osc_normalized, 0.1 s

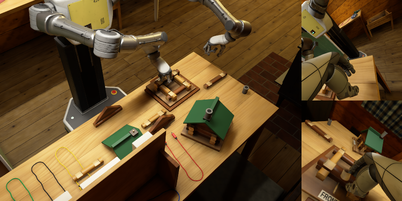R 511 168 62, 0 0 -100, 100 1 0, 20, tips 16 33 134, 26 69 135, 7 69 135, -11 47 60. L 582 480 119, 0 0 -100, 86 51 0, 36, tips 14 -24 134, 26 -77 135, 7 -77 135, -11 -43 71. Base. Camera 1281 -606 1194, -48 42 -77, 66 75 0

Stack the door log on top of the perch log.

[0.000, 0.000, 0.000, 0.000, 0.000, 0.000, 0.89, 0.003, -0.091, 0.038, 0.008, 0.050, 0.019, 0.002, 0.044, 0.022, 0.000, 0.000, 0.000, 0.000, 0.000, 0.000, 0.000, 0.000, 0.000, 0.30, 0.000, 0.000, 0.000, 0.000, 0.000, 0.000, 0.000, 0.000, 0.000, 0.000, 0.000, 0.000, 0.000, 0.000, 0.000]
